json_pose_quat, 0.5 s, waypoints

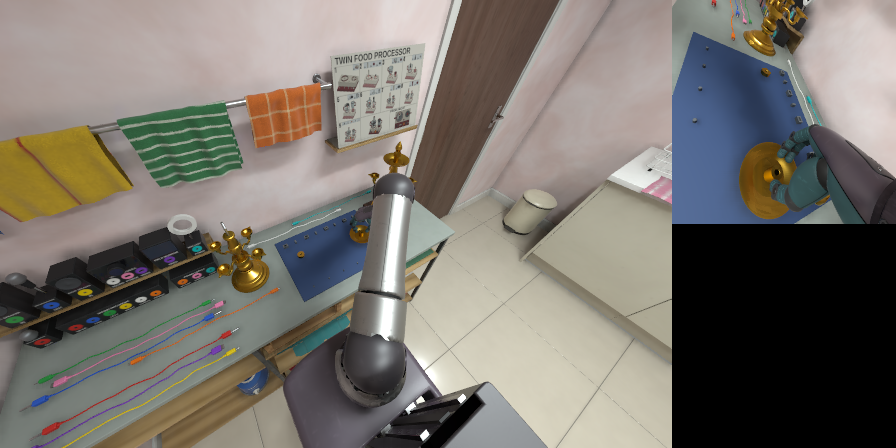R 530 -341 876, 0 0 -100, 62 79 0, 33, tips 15 24 123, 23 72 125, 6 72 124, -10 40 65, -21 39 59. Base. Camera 11 110 1655, 58 -35 -74, -52 -86 0
{"arm": {"position": [0.530, -0.341, 0.876], "rotation": [0.000, -0.326, -0.946, 0.000], "gripper": 0.033, "thumb": [0.015, 0.024, 0.123], "index": [0.023, 0.072, 0.125], "middle": [0.006, 0.072, 0.124], "ring": [-0.010, 0.040, 0.065], "little": [-0.021, 0.039, 0.059]}, "base": [0.000, 0.000, 0.000]}

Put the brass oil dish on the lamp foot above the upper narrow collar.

{"arm": {"position": [0.530, -0.343, 0.858], "gripper": 0.028, "thumb": [0.015, 0.023, 0.125], "index": [0.024, 0.070, 0.126], "middle": [0.006, 0.070, 0.126], "ring": [-0.010, 0.040, 0.066], "little": [-0.021, 0.039, 0.060]}}
